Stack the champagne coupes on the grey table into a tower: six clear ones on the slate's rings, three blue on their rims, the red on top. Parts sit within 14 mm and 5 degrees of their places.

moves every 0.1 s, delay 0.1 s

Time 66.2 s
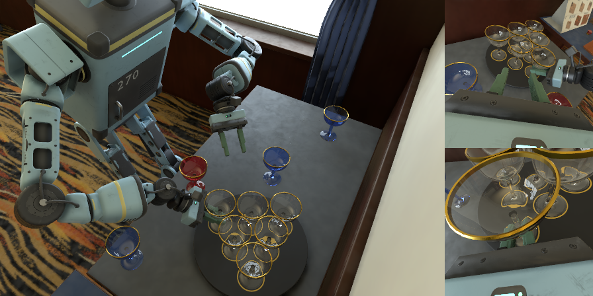C548 R503719371582557490488500401014e396654344 L513683409524553419404500471044e525664525

R500500500
hold
hold
R495497500 L504501504500499500500
R488491501 L511503510500496500500
R479486502 L520506519500493500500
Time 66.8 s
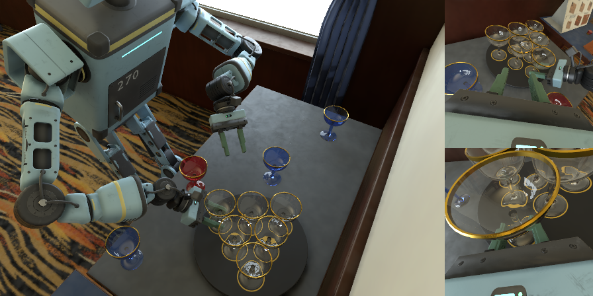C548 R502718371582557490488500401044e395654344 L514683410525553419404500471044e525664526

R473483503500501500500 L528509527500491500500
R466484502500504500500 L534511532499490500500
R460488500500507500500 L536512534499489500500
R457494498500511500500e471494500 L537512535500488500500
R457500496500515500500 L537512536500487500500
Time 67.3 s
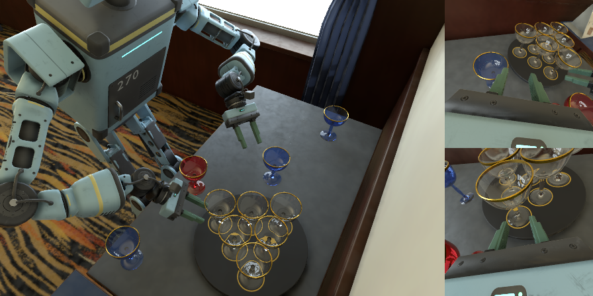C548 R485711372581557485482500402044e382649341 L529688425538553424411500455044e523663541

R459504495500517500500 L538512536500487500500
R460506495500518500500 L538513536500488500500
R463506494500518499500 L537512535499488499500
R465506494500517499500 L537513535500488499500
R466506494500517500500 L537512535500488500500
